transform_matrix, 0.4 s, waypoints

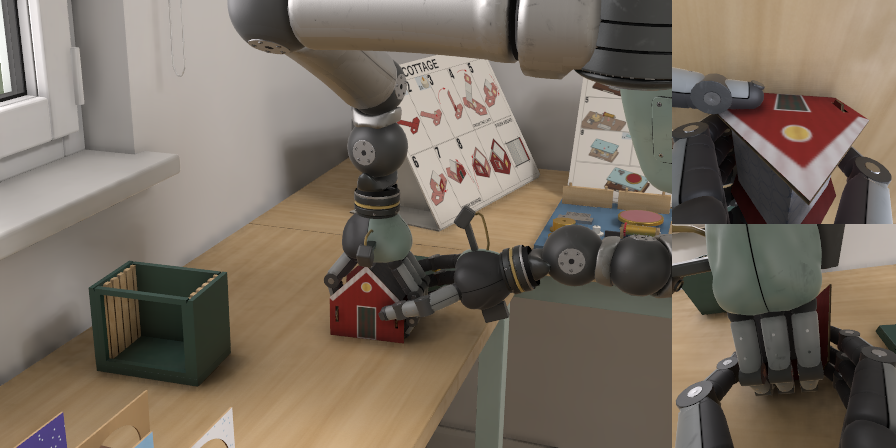R 451 45 46, 85 39 -35, 40 -92 -6, 82, tips 0 -50 145, 23 50 147, 0 49 147, -23 49 147. L 482 59 20, 1 0 -100, 92 40 0, 76, tips 0 50 145, 23 -44 146, 0 -44 146, -23 -44 146. Base. Camera -248 1003 550, 61 -72 -32, -77 -64 -1
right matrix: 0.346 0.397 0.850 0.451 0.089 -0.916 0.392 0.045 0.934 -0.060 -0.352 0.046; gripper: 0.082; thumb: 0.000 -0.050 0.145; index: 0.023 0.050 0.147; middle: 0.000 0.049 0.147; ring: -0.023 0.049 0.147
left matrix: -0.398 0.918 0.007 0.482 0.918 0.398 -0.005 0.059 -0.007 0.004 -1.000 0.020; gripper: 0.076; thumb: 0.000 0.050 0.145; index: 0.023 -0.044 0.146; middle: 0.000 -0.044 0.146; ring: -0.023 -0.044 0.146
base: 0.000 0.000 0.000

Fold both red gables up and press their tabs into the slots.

right matrix: 0.336 0.397 0.854 0.454 0.105 -0.917 0.385 0.038 0.936 -0.039 -0.350 0.046; gripper: 0.081; index: 0.023 0.049 0.146; middle: 0.000 0.050 0.147
left matrix: -0.396 0.918 0.007 0.482 0.918 0.396 -0.006 0.058 -0.008 0.004 -1.000 0.020; gripper: 0.061; thumb: 0.000 0.040 0.145; index: 0.023 -0.040 0.146; middle: 0.000 -0.038 0.146; ring: -0.023 -0.038 0.146
